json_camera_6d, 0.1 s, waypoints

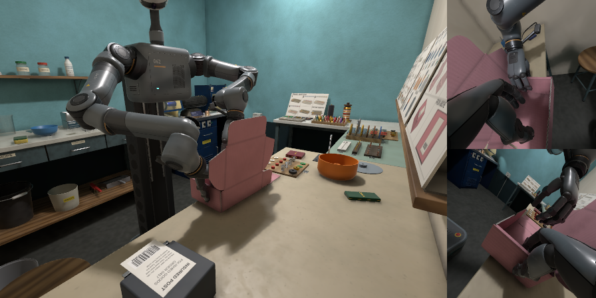R -42 146 677, 9 92 39, 60 -36 72, 18, tips 18 33 125, 25 69 126, 6 67 127, -14 63 122. L 10 30 767, -9 89 45, 5 -45 89, 49, tips 17 -14 124, 27 -79 125, 6 -80 125, -16 -80 121. Base. Camera 1204, -1 -96 -30
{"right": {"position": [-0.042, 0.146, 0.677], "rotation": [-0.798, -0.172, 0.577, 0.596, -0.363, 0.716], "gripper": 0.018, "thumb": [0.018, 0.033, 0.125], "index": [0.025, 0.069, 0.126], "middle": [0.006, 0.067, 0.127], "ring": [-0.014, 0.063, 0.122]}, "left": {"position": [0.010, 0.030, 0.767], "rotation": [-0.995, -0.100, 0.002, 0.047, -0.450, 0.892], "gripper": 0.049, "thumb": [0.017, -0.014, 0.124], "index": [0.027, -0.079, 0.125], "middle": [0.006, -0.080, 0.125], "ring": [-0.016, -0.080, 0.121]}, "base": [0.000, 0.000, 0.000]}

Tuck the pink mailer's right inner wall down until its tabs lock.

{"right": {"position": [-0.042, 0.147, 0.677], "rotation": [-0.799, -0.171, 0.577, 0.596, -0.356, 0.720], "gripper": 0.003, "thumb": [0.018, 0.046, 0.122], "index": [0.025, 0.063, 0.125], "middle": [0.006, 0.062, 0.125], "ring": [-0.013, 0.059, 0.121]}, "left": {"position": [0.018, 0.033, 0.766], "rotation": [-0.986, -0.125, 0.109, 0.153, -0.433, 0.888], "gripper": 0.049, "thumb": [0.017, -0.014, 0.124], "index": [0.027, -0.079, 0.125], "middle": [0.006, -0.080, 0.125], "ring": [-0.016, -0.080, 0.121]}, "base": [0.000, 0.000, 0.000]}
